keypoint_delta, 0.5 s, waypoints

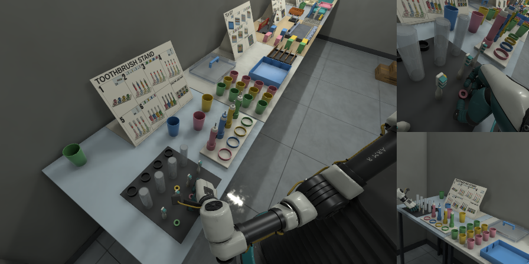R 24 642 245, -34 94 7, 22 0 97, 17, tips 17 25 106, 17 69 108, 6 44 74, -10 40 66, -21 39 60. Base. Camera 643, 6 76 65, 100 -8 0

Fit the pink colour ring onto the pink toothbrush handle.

R501505500500499504498499495i501500500m500500500r500500500l500500500 B500500500
